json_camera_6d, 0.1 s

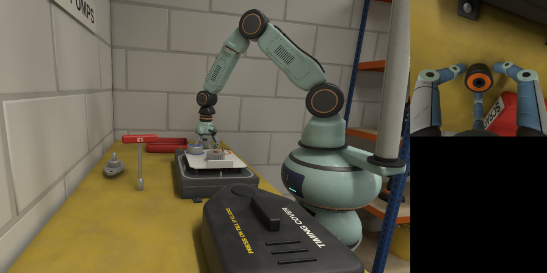R -6 74 1090, -6 98 21, -100 -7 5, 58, tips 0 -36 145, 33 19 145, -33 18 146. Base. Camera 1161, 5 -98 -21
{"arm": {"position": [-0.006, 0.074, 1.090], "rotation": [-0.064, 0.205, -0.977, -0.996, -0.070, 0.051], "gripper": 0.058, "thumb": [0.000, -0.036, 0.145], "index": [0.033, 0.019, 0.145], "middle": [-0.033, 0.018, 0.146]}, "base": [0.000, 0.000, 0.000]}

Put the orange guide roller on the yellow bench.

{"arm": {"position": [-0.006, 0.074, 1.090], "rotation": [-0.064, 0.205, -0.977, -0.996, -0.071, 0.051], "gripper": 0.019, "thumb": [0.000, -0.030, 0.143], "index": [0.023, 0.013, 0.141], "middle": [-0.023, 0.013, 0.141]}, "base": [0.000, 0.000, 0.000]}
